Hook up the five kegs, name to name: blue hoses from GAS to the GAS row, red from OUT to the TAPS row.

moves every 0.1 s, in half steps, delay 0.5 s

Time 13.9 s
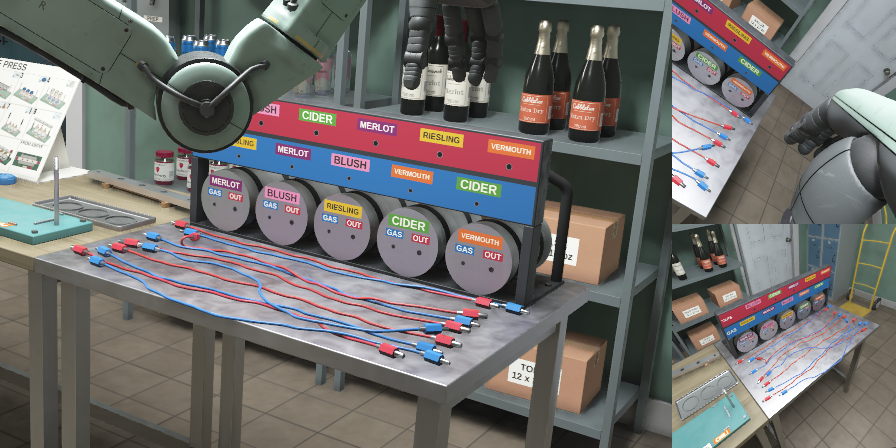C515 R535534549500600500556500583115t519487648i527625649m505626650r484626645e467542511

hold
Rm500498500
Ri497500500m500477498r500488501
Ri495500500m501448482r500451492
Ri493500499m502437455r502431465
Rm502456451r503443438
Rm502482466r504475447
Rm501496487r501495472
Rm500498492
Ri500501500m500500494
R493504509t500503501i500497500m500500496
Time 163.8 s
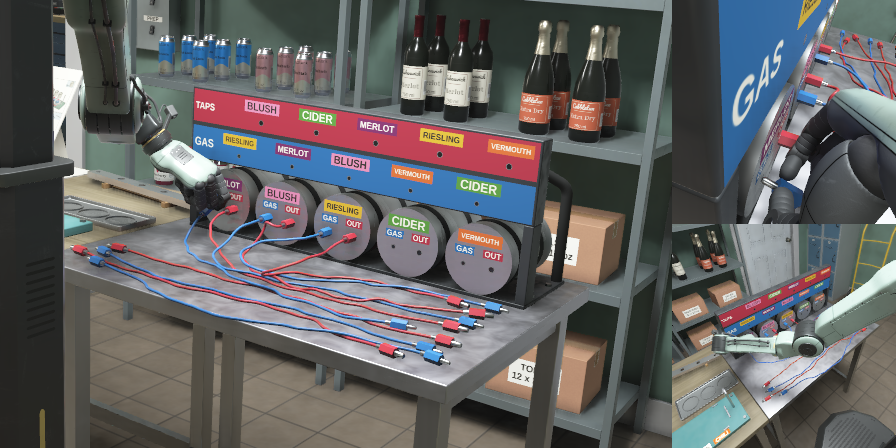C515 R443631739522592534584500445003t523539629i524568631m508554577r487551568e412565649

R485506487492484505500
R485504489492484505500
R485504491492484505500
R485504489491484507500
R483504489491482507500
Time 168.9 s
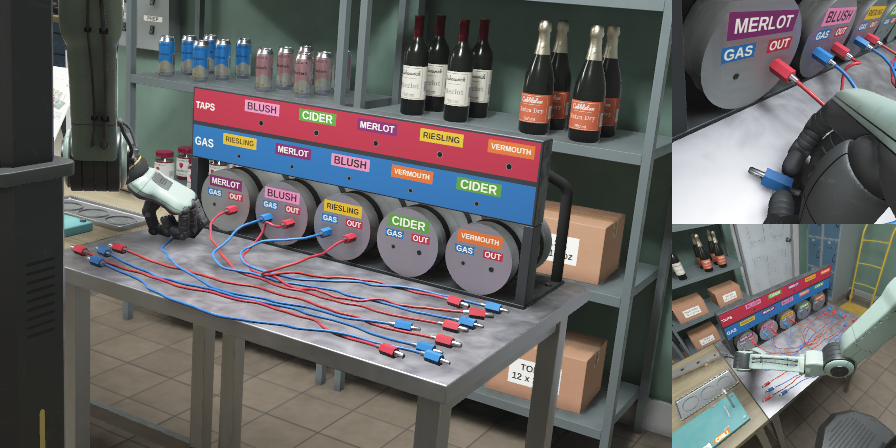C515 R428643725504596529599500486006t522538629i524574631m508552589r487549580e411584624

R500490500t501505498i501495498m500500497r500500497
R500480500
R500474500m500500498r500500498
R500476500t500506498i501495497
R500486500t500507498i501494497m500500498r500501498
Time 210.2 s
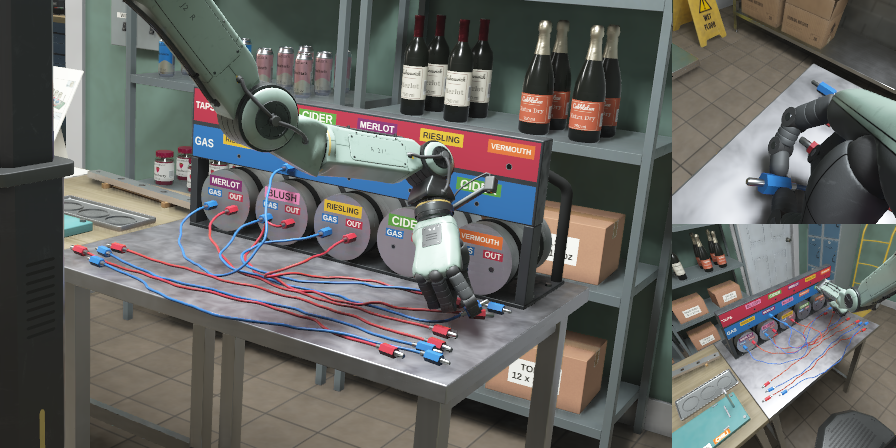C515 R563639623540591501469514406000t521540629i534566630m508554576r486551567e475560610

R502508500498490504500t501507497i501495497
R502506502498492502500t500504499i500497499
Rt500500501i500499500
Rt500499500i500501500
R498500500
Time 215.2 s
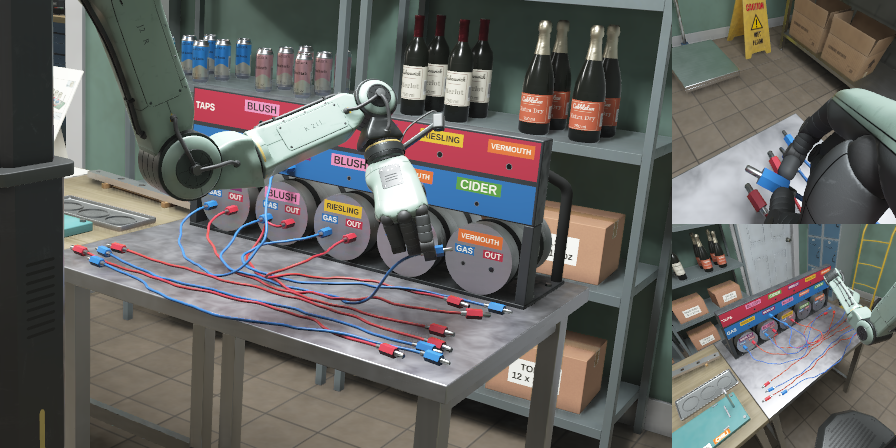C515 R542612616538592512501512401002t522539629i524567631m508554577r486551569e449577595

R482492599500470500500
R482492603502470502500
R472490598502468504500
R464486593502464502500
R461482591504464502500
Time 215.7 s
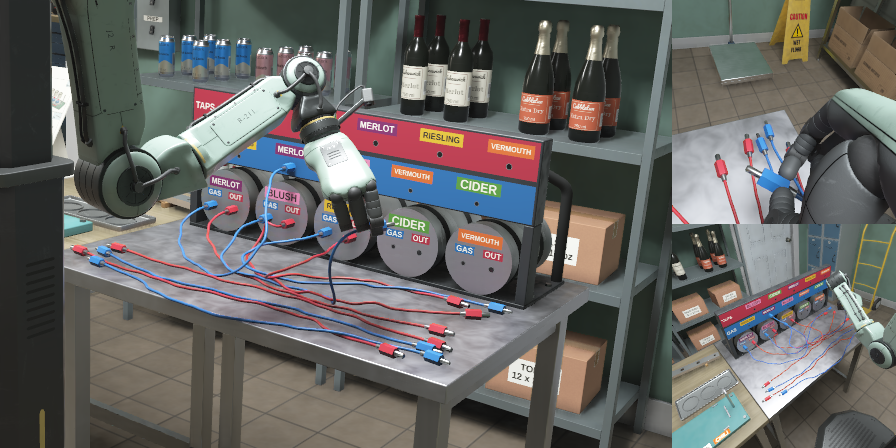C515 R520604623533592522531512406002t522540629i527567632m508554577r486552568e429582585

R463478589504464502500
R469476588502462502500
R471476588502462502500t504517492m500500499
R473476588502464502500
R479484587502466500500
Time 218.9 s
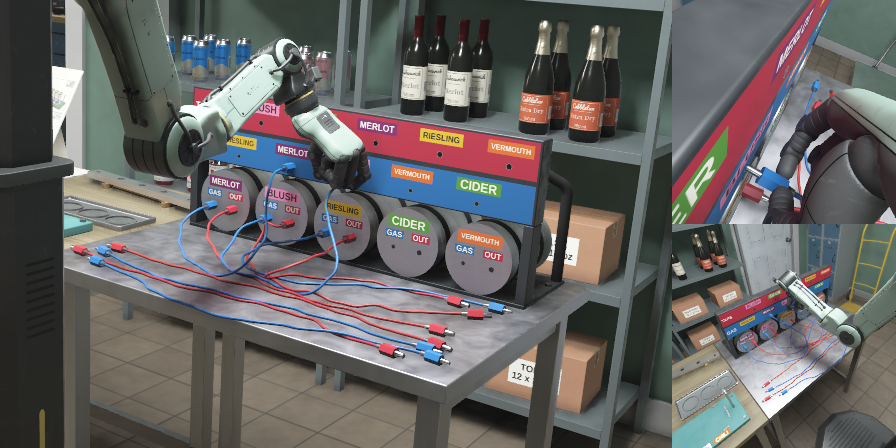C515 R508604691504595532583514446001t523540629i528567632m508554576r486552568e440574613

hold
hold
R502500502498500500500
R504502506
R505502508t505517491i501483489
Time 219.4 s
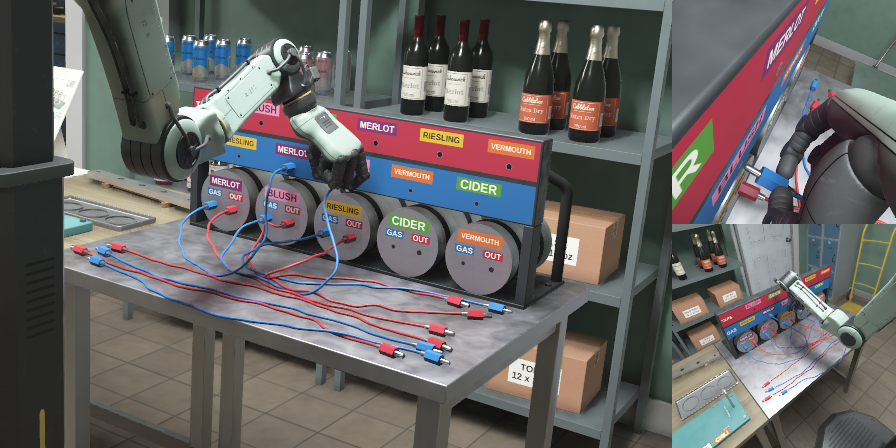C515 R507604690504594532583515447001t524540629i528567632m508554576r486552568e439574612

R505502508
R504500504i502484490
R504500502i503486491
R504502502500500500500
hold
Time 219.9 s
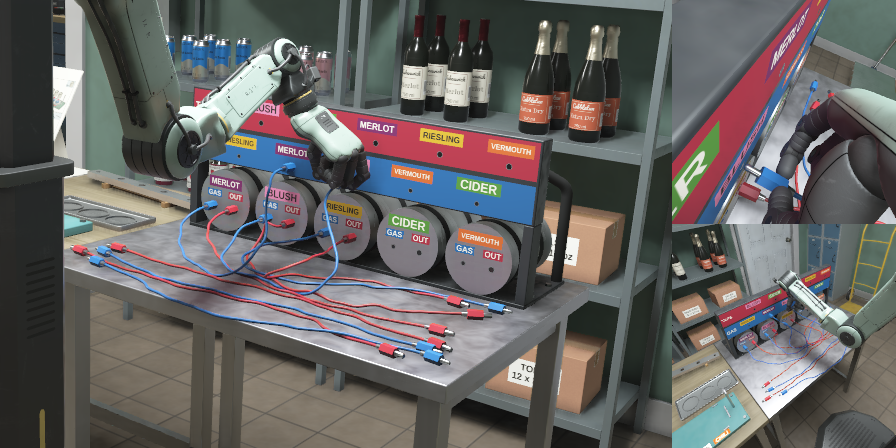C515 R508605690504595532583514446001t524540629i528567632m508554576r486552568e439574613

hold
R502500500i502485490
hold
R502498500502500498500
R502496500504502496500
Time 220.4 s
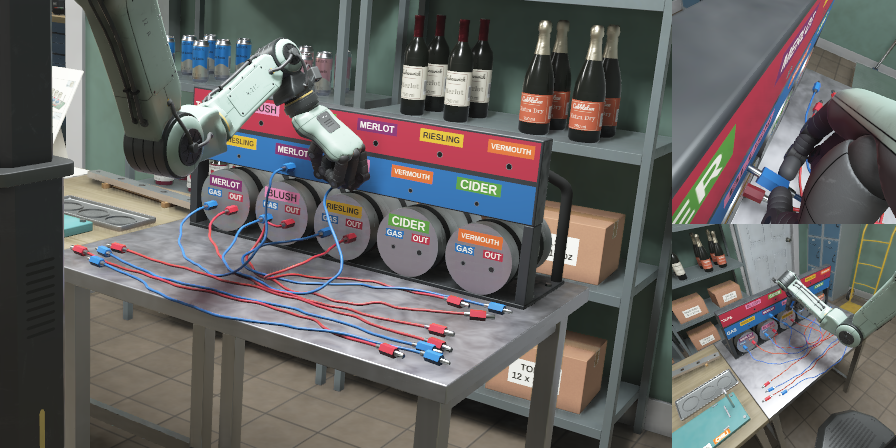C515 R508605691505595532584514447002t524539629i526567631m508554576r486552568e440573614

R502494502504502496500
R502494502504502496500
R504494502506502496500
R504492502506504496500
R506490504506504496500
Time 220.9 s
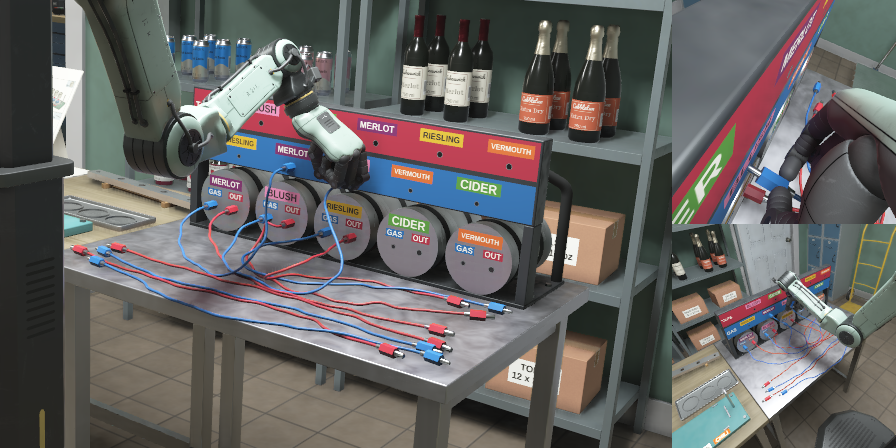C515 R509605691505594532584514447002t524539629i525567631m508554576r486552568e439574613

R507490509506502496500
R509492511508502497500
R511492515508502495500
hold
hold
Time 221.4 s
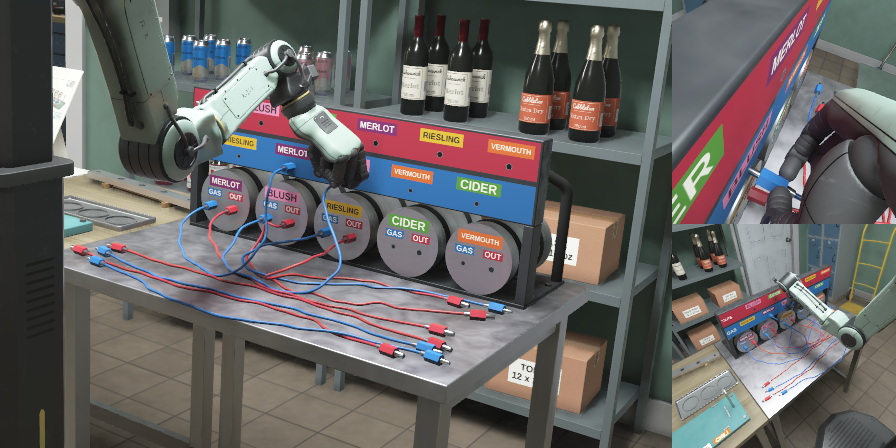C515 R508604692509593536583513446002t525539629i525567631m508554576r486552568e438575612

hold
hold
R502496502t502509496i501492495
R500498498t501500500i500499500
R500500496t500499500i500501500
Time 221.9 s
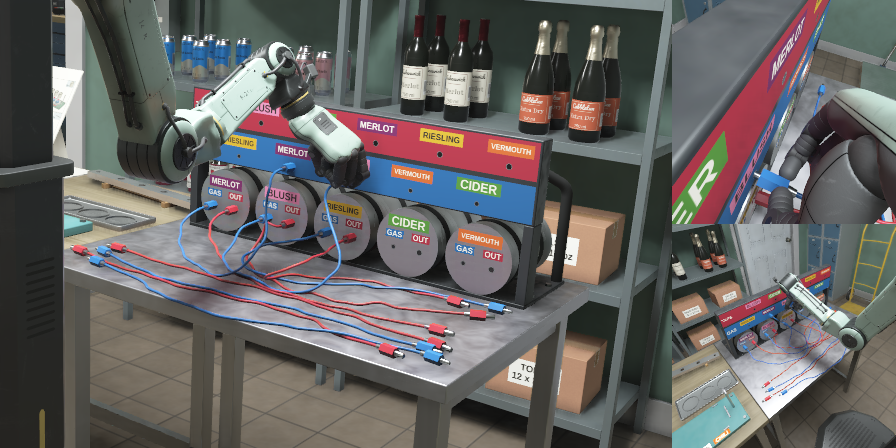C515 R509603693511591540583514446002t523539629i524567632m508554576r486552568e438575611

R498500496t500499500
R494502494502500498500t500499500i500501500
R489504489504500498500t500498500i500502500
R487504489506502496500t500494501i499506500m500500501r500500501
R489504489506502496500t499493500i498511499m500499506r500498505
R492502493t499497499i499508499m500498509r500497508
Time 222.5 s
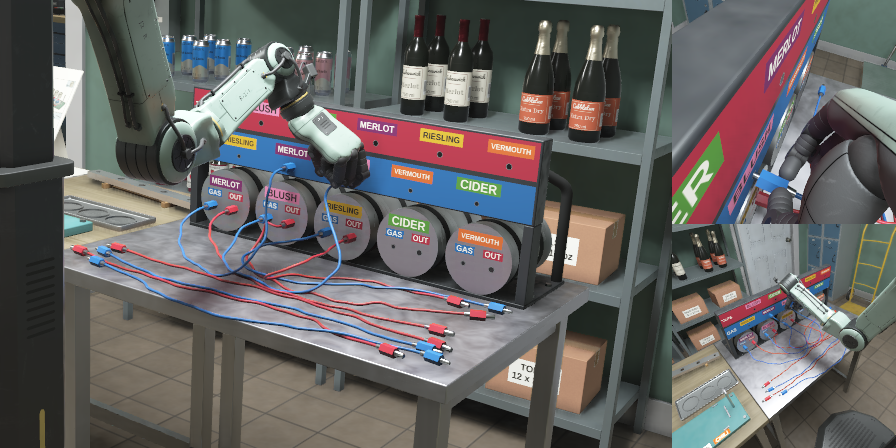C515 R509603693512590541583514446003t524538629i524568632m508554576r486552568e437575610

Rt499501499i500503499m500498509r500497508
Rt499503499m499500507r500499506
Ri500498500m499501505r500500504
Rt500504500i501495500
Rt500504500
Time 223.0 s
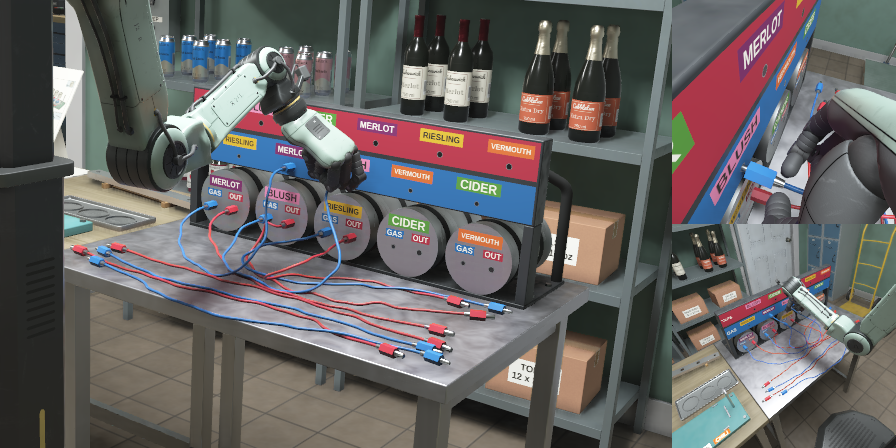C515 R507604690514589544583514446012t523533630i523575632m508553578r486551570e435577605

Ri501495500
Rt500502500i500495500
Rt500502500i500495500
Rt500502500
Rt500503500
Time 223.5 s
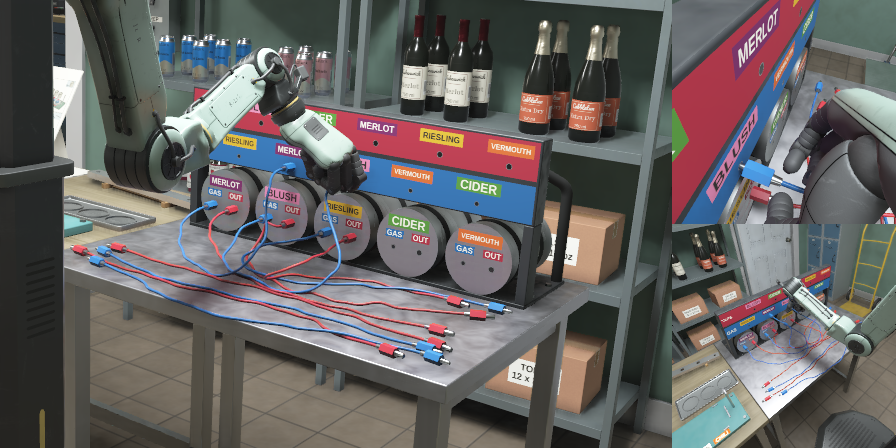C515 R507604690514588545583514446010t522535629i524576631m508552589r486549579e434577605

Rt500504500
Rt500504500
Rt500501499i500497499
Rt500501500i500499500
Rt500501499i500499499
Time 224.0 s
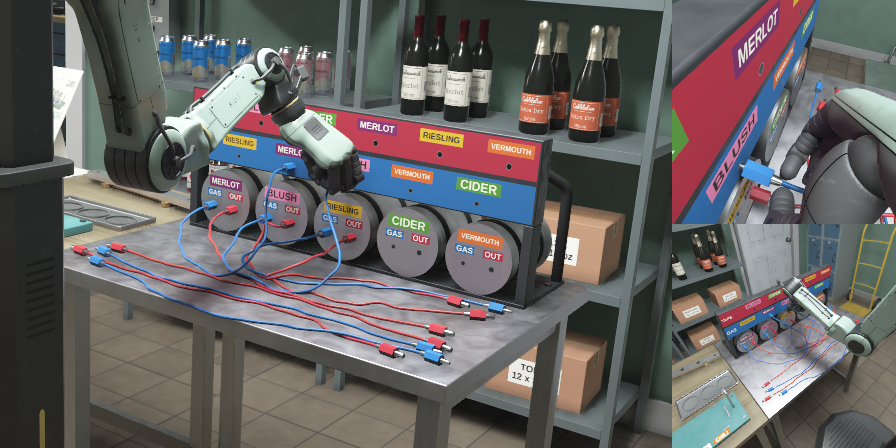C515 R507604690514588545583514446002t522540629i524569631m507552589r486549579e434577605

R504500506t500501500i500501500
R507498513
R509496515
R511494517
R514492523
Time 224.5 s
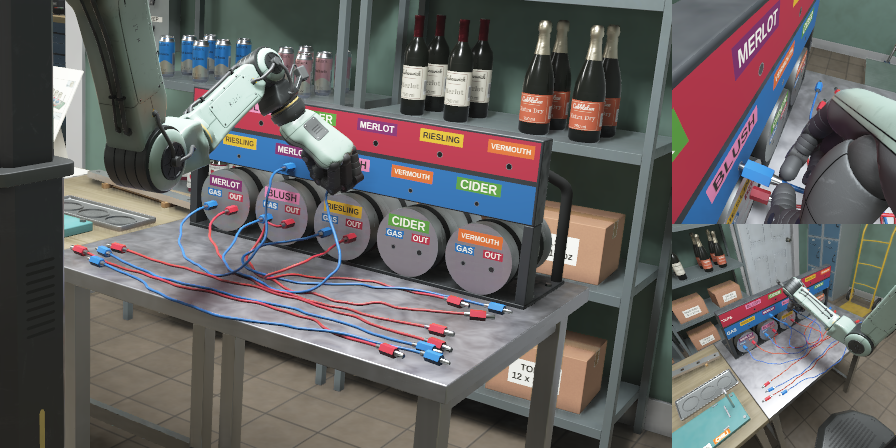C515 R507604690514588545583514446000t522543628i524568631m508552589r486549579e434577605

R516492529t501502499i501497499m500500499r500500499
R519492536502498498500t501504498i501494498m501500496r500500496
R523490542t501506497i501493497
R526488548i501492497m500500496r500500496
R528488554t501507497m500500496r500500497
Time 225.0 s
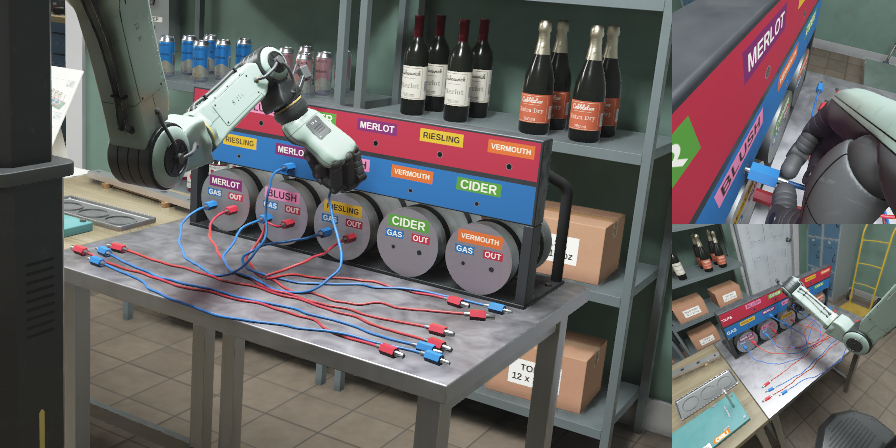C515 R508604691514589544582514445000t522544628i524570631m508552589r486549579e435577607

R524490548i501492498m500500496r500500497
R524490548r500500497
R521492540t501501499i500496499m500500501r501500500
R516492531t501494501i500503501m500499504r500500505
R510492523t501489502i499508501m500498505r500499507
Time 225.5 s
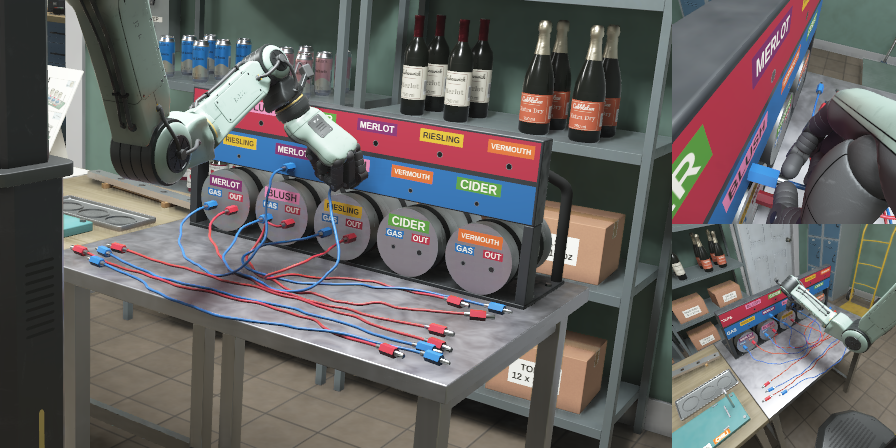C515 R508604693515589543582514444000t522546627i525569629m508553584r486549574e437575610

R505492512t501488503i499509502m500499504r500500506
R504494502t500493501i499508502m500500503r500500503
R501498492i499506502m500502503
Ri500501500
R496498494i500499500
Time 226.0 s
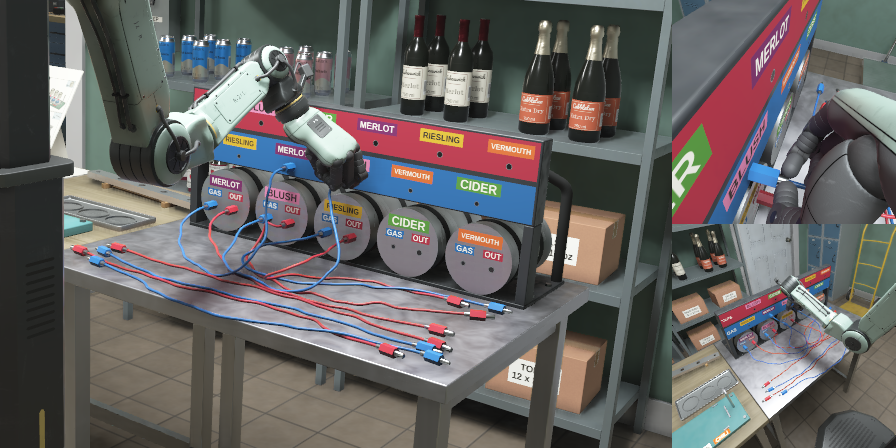C515 R508603693515589544582514444000t522544627i524571629m508552584r487548575e436576609

Ri500498500
hold
R500498500t500498500i500501500
R499486492
R493472481
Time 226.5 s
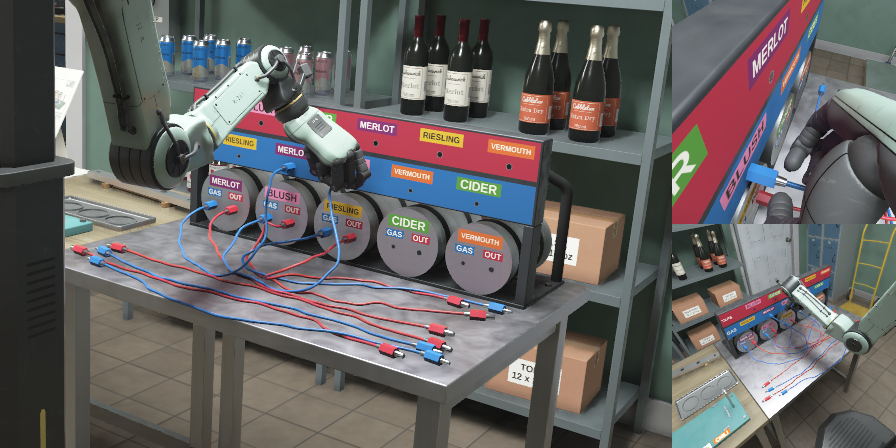C515 R508603692514588545583514446012t522535629i523580631m508553589r487548580e435577607

R487460467
R484458451500498500500
R496474429498494500500
R513496415496490502500
R541522419496488502500
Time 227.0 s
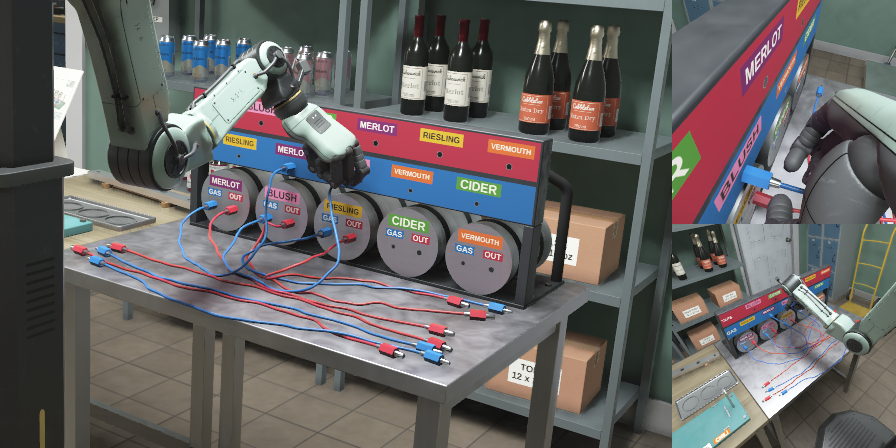C515 R507600691514588545583514446014t522533629i523579631m508553590r487548580e435577606

R566540433496486500500
R575546440494486498500
R577546440494484498500
R579544440494482496500
R581544438494480494500
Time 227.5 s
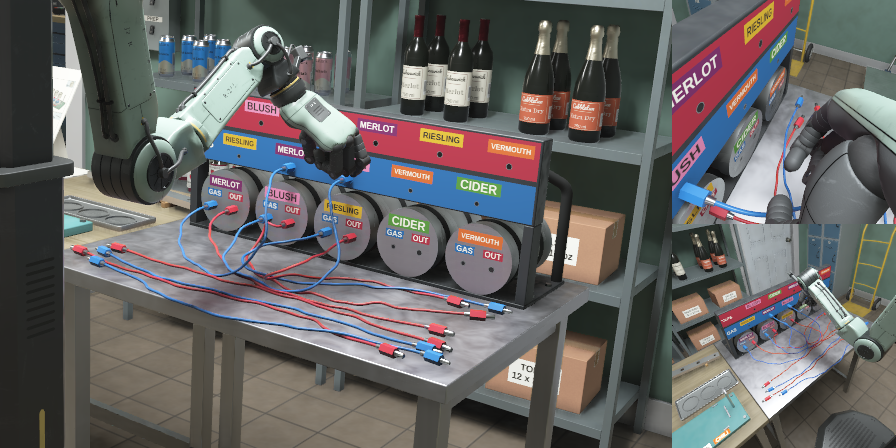C515 R507594673511589544586514451014t522533629i523580631m508553590r487548580e432580596

R581544440494478494500
R581544440494478494500
R579546440495480492500
R577546440495484492500
R573548438494486494500
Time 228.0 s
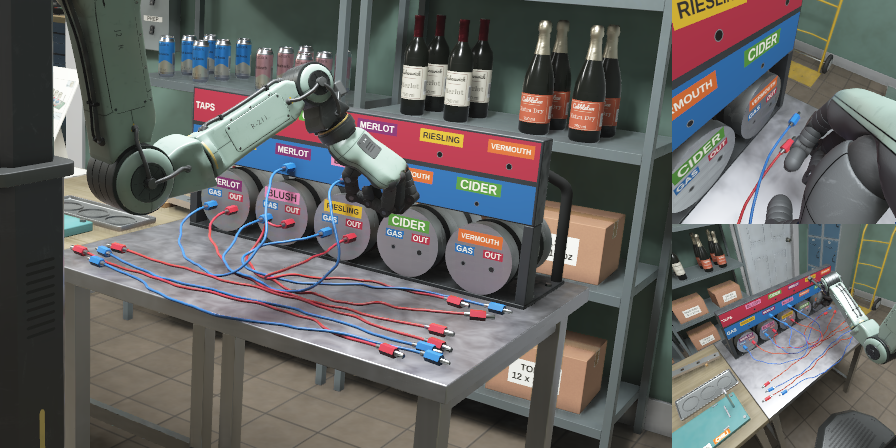C515 R528607656506591541593510465014t522533629i523580631m508553590r487548580e432581587

R571552439494488494500
R570556455494492494500
R562560473494494496500
R544550496
R527538510498502498500
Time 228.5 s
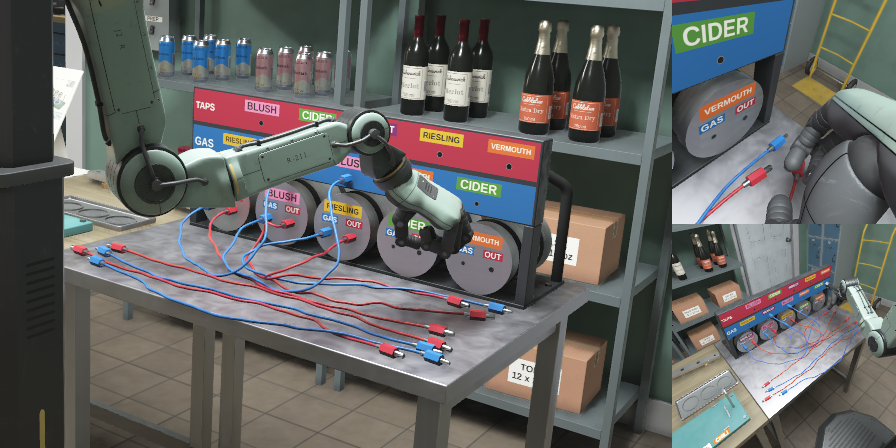C515 R549619639502593538599504483014t522533629i523580631m508553590r487548580e438580585

R513520511498502498500
hold
hold
hold
R509510511
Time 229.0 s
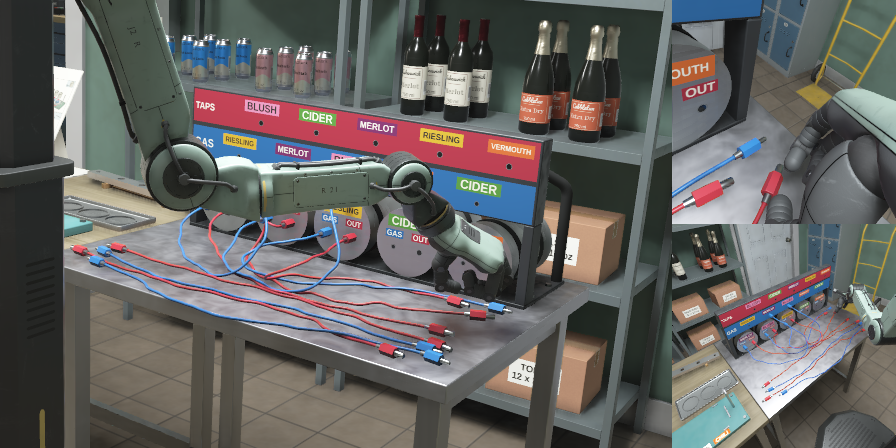C515 R565634631503594535600501490014t522533629i523580631m508553590r487548580e450578585

R518520524
R518526524
R513530517
R507528509500502498500
R500524498500504498500
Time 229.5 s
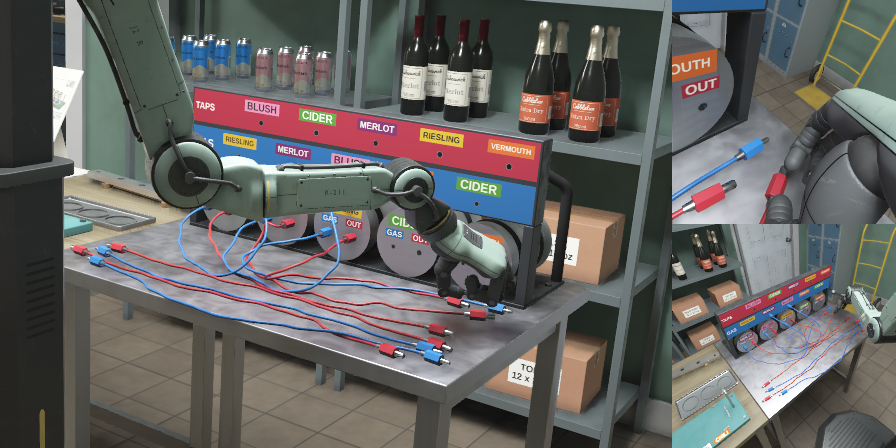C515 R567636633503594534599500489014t522533629i523580631m508553590r487548580e452577587

R493514487500508498500
R490504477500512500500
R488500473500514500500
R486500473500514500500m499500500
R486502475500514500500
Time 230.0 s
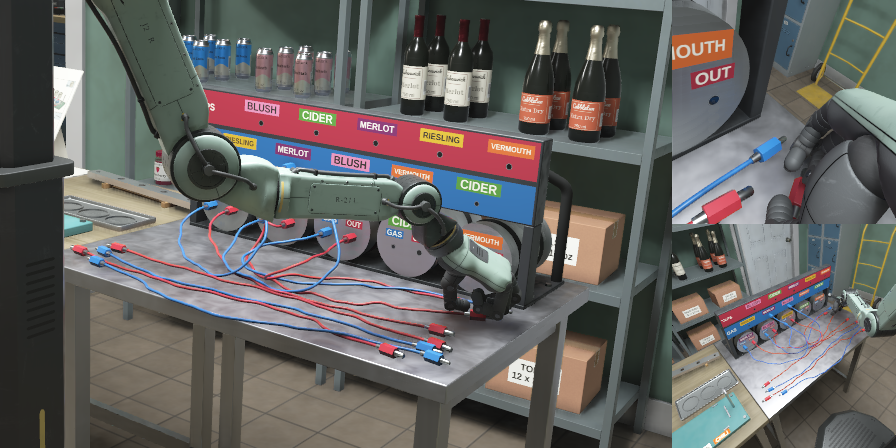C515 R570643637504594534599500489014t522533629i523580631m508553590r487548580e457575589

R488502475500514500500
R488502475500514500500t500500499
R488500475500516500500
R491488481500514500500m501500500
R495476490500512500500
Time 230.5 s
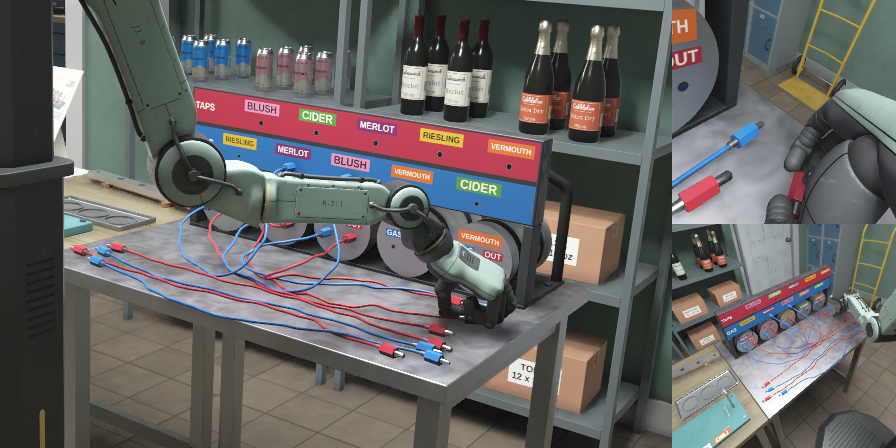C515 R567644630508594533597500477014t522533629i523580631m508553589r487548580e452577587

R496468496498512500500
R500466502498508500500t500500501
R502478504500504500500
R502492502
hold
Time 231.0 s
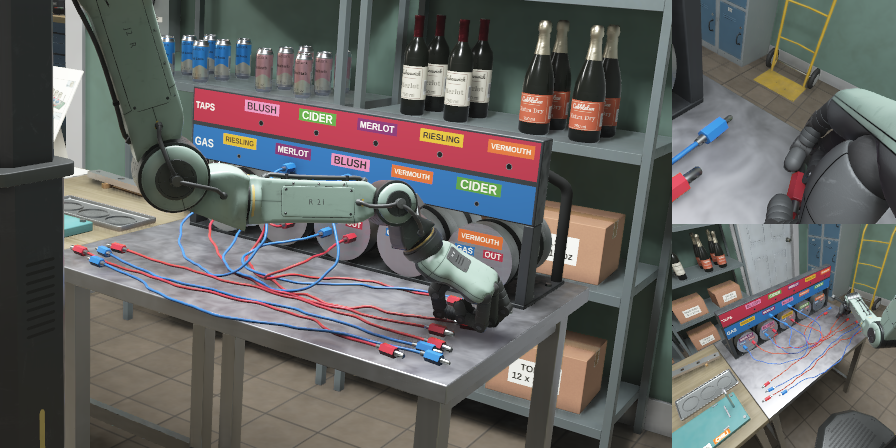C515 R564642624513594532593500464014t523533628i523580631m508553589r487548580e447579586

hold
R507498511500502500500
R516498523500506500500
R527498538500510500500
R534498551500512500500
R540494555500514500500
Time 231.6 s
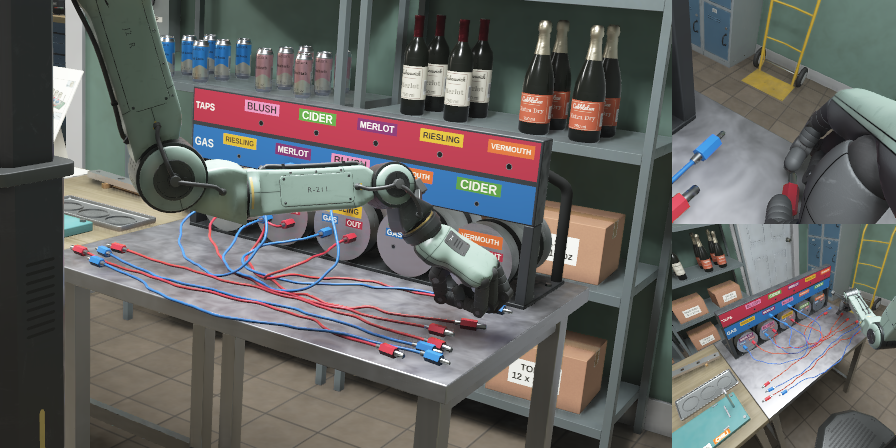C515 R564637624515594531591499459014t522533629i523580631m508553589r487548580e446579586

R538494553500514500500
R529496540500510500500
R518498528500506500500
R509498515
hold
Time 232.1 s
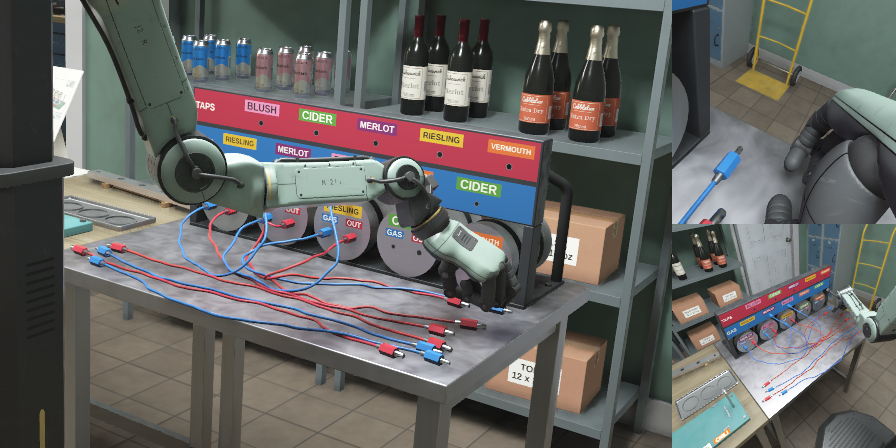C515 R570636632517594530588500453014t522533629i523580631m508553589r487548580e453576591

hold
hold
R511508511
R520520522
R520528522
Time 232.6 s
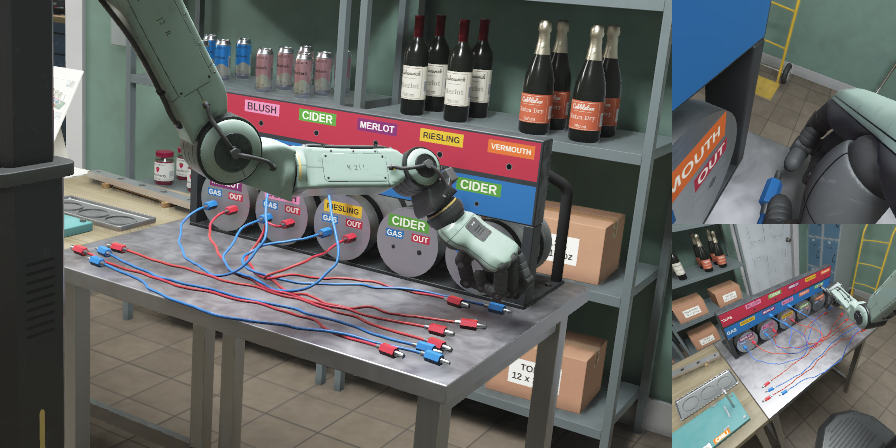C515 R577636642519594529584500445014t522533629i523580631m508553589r487548580e463570599

R515532515
R506528506
R496520498500496500500
R493510491500490500500
R491504487500486500500
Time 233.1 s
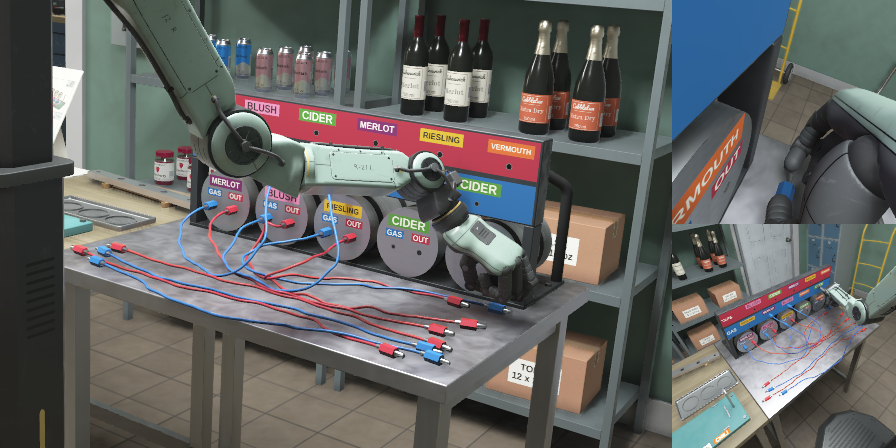C515 R580639644519594529584500446014t522533629i523580631m508553589r487548580e466568601

R489500487500486500500
R489500485500484500500
R491500487500484500500
R489500487500486500500
R489500487500484500500
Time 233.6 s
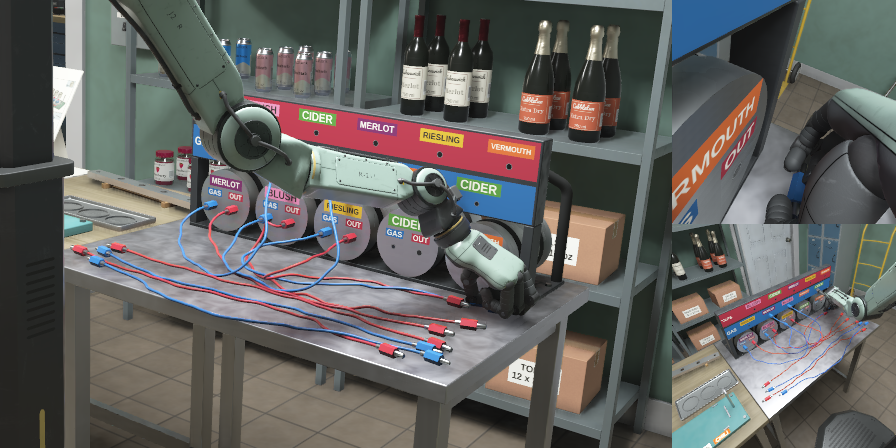C515 R580644645517594530587500450014t523533629i523580631m508553589r487548580e469566602

R489502487500484500500
R491500485500486500500
R491500485500484500500
R491500487500484500500
R489500487500486500500
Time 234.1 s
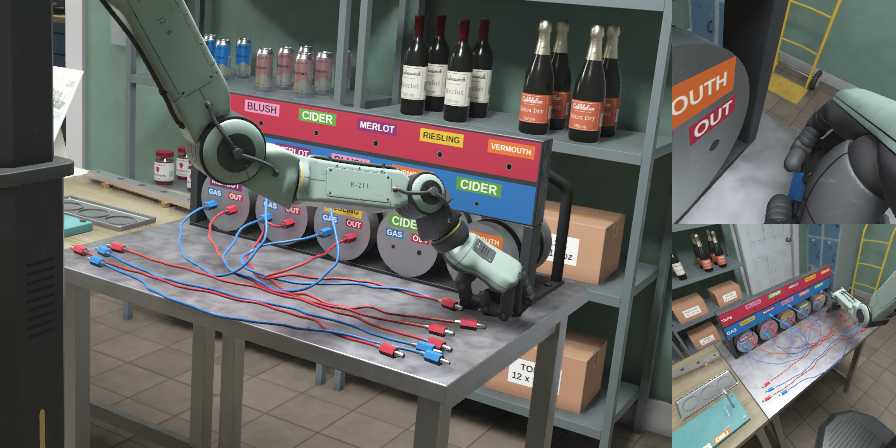C515 R577644641513594531593500463014t523533629i523580631m508553589r487548580e465570597

R489500487502484500500t499500500
R489500487502484500500t499500499
R491494489500488500500m499500500
R493486491500492500500t500501500i500499500
R494470498500504500500t500502500i500498499m500500499r500500499
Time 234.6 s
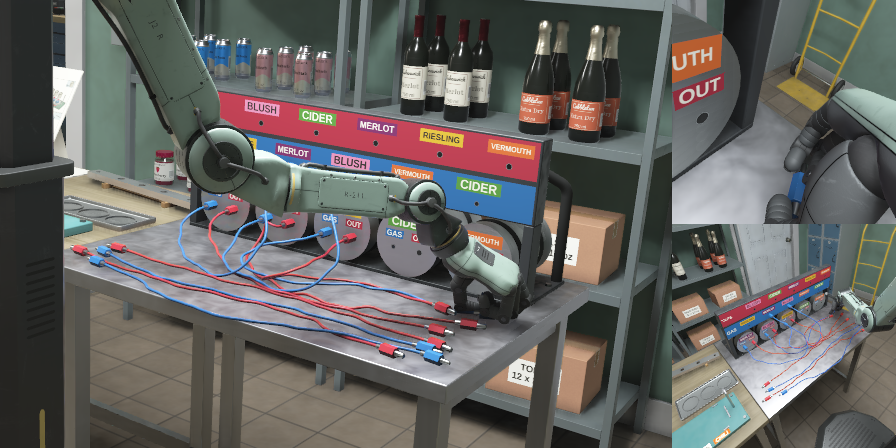C515 R574644638508594533597500477014t523533629i523580631m508553589r487548580e461573592

R496458502500516502500t500501501i500499500m500500501r500501500
R496468504502528502500m500500501r500500501
R496488500502536502500r500500501
R494498500502536500500
R494498500502536500500
